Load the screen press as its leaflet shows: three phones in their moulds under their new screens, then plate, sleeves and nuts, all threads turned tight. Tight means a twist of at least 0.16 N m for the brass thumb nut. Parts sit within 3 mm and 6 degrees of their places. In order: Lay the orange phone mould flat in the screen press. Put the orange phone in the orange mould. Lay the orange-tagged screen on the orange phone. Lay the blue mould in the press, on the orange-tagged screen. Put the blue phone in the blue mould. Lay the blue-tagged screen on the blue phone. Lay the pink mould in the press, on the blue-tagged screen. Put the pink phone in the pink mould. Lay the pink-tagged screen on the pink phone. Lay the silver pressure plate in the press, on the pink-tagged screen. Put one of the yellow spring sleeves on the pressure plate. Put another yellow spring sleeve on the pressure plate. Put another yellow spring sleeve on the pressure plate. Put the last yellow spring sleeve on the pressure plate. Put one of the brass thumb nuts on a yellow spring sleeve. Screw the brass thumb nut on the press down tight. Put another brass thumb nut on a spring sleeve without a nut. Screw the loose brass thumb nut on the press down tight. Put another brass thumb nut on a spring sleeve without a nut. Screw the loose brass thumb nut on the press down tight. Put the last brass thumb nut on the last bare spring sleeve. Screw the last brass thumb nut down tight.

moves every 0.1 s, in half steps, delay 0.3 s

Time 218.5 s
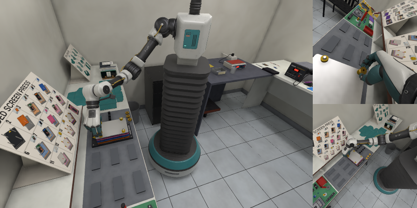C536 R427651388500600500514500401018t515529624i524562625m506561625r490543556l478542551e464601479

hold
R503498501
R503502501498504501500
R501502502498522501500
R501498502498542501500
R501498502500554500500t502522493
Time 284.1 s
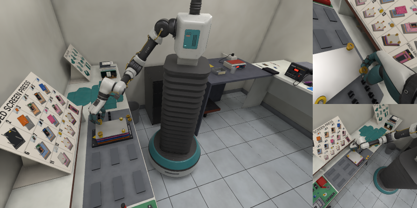C536 R420653413500600499431500428016t510532623i524561625m507565625r490541558l478541553e463608508

Rt516532485i496486494r500501499l500501499
hold
Rt517531486m501482491r499502499
Rt514527489i497488495m501484493r500501500
R498496505503496501500t506512497i499495498m501493498
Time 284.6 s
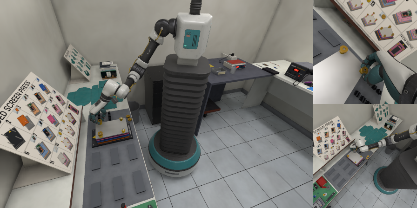C536 R420653413500600499415500447014t507533622i524560624m504564625r490542556l478542551e470612502

R498496505503490501500t499500500i500500499m499501500r500499500
R500496504501480502500t499498500i500502500m499503500r500499500
R500498504501470502500t499496499i499504500m499505499
R500498504500448500500t502489500i500510501m501511500r500499504l501498502
R499496503502424499500t504489501i500512500m502507500l500499503
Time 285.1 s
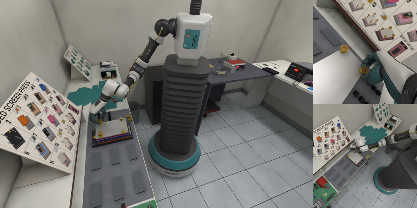C536 R420653413500600500418500443018t509531623i525562624m504565625r490542556l478542551e469612502

R501496502500410500500t505493501i498510500m502503500r500499507l501498506
R502494499500406500500t504498501i498503500l500499504
R502494499499408498500m501499500r500499504
R501494497499412498500i500498500r500500502l500500502
R501494497497430499500t501500500r500500502
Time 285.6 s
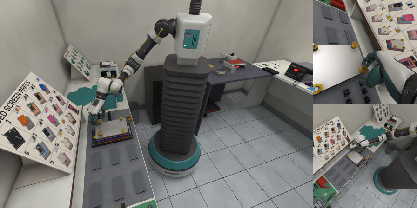C536 R419654414500600501459500409040t513520624i524575625m505574625r490541562l479540556e459605510

R502492499497460499500
R503494501l500500501
Rr500500501
R502496499498500501500
hold
